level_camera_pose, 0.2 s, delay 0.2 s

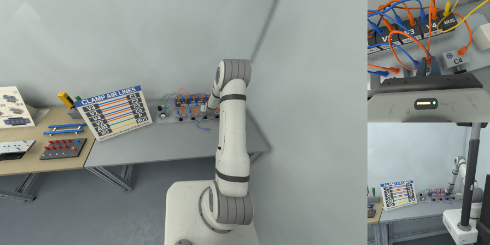R 187 685 725, 8 71 70, 99 0 -11, 12. Base. Camera 755, 0 76 65, 100 0 0
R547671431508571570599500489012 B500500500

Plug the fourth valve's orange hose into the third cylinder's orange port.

R547675431508571570599500489000
